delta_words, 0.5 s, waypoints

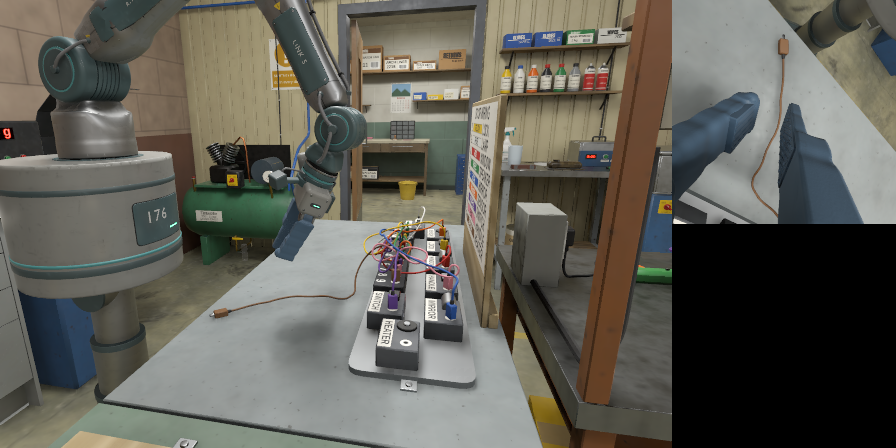R -106 234 737, -46 87 15, -19 -27 94, 24. Base. Camera 1237, 0 25 97, 100 2 0

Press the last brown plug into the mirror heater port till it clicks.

R left 92 down 87 away 26 tipnear 24 ccw 19 tipleft 23 B500500500
